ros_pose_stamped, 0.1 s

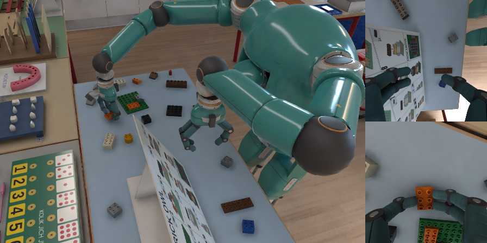R 568 -271 17, 0 1 -100, 36 -93 -1, 25, tips 0 -24 130, 12 18 130, -12 18 130. L 352 161 202, 0 0 -100, -99 13 0, 56, tips 0 37 134, 12 -36 136, -12 -36 136. Base. Camera 618 707 804, -26 -71 -65, -95 32 3
right_pose: {position: {x: 0.5676, y: -0.2713, z: 0.0168}, orientation: {x: -0.984, y: -0.181, z: -0.002, w: 0.003}}
right_gripper: {position: 0.0252}
right_thumb: {thumb_x: 0.0000, thumb_y: -0.0239, thumb_z: 0.1296}
right_index: {index_x: 0.0115, index_y: 0.0184, index_z: 0.1305}
right_middle: {middle_x: -0.0115, middle_y: 0.0184, middle_z: 0.1304}
left_pose: {position: {x: 0.3524, y: 0.1615, z: 0.2024}, orientation: {x: 0.661, y: -0.750, z: 0.001, w: 0.001}}
left_gripper: {position: 0.0561}
left_thumb: {thumb_x: 0.0000, thumb_y: 0.0372, thumb_z: 0.1345}
left_index: {index_x: 0.0115, index_y: -0.0360, index_z: 0.1358}
left_middle: {middle_x: -0.0115, middle_y: -0.0360, middle_z: 0.1358}
base: {forward: 0.0000, left: 0.0000, turn_left: 0.000}

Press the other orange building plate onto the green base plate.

right_pose: {position: {x: 0.5337, y: -0.3166, z: 0.0302}, orientation: {x: -0.989, y: -0.150, z: 0.001, w: 0.004}}
right_gripper: {position: 0.0104}
right_thumb: {thumb_x: 0.0000, thumb_y: -0.0196, thumb_z: 0.1280}
right_index: {index_x: 0.0115, index_y: 0.0150, index_z: 0.1295}
right_middle: {middle_x: -0.0115, middle_y: 0.0150, middle_z: 0.1295}
left_pose: {position: {x: 0.3522, y: 0.1615, z: 0.2017}, orientation: {x: 0.661, y: -0.750, z: 0.001, w: 0.002}}
left_gripper: {position: 0.0564}
left_thumb: {thumb_x: 0.0000, thumb_y: 0.0372, thumb_z: 0.1342}
left_index: {index_x: 0.0115, index_y: -0.0358, index_z: 0.1363}
left_middle: {middle_x: -0.0115, middle_y: -0.0358, middle_z: 0.1363}
